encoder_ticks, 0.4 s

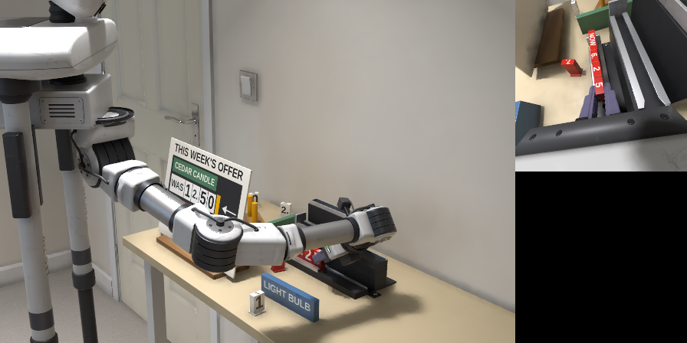R joints 47 75 -89 78 -54 95 -97, 719 57 48, -49 61 -63, 78 63 1, 13. Torso joints 673. Base. Camera 617 -1460 753, -3 95 -31, 100 3 0
2587,2898,1040,2933,1429,3132,942,13,673,0,0,2048

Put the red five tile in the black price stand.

2588,2898,1037,2939,1426,3128,947,28,673,0,0,2048
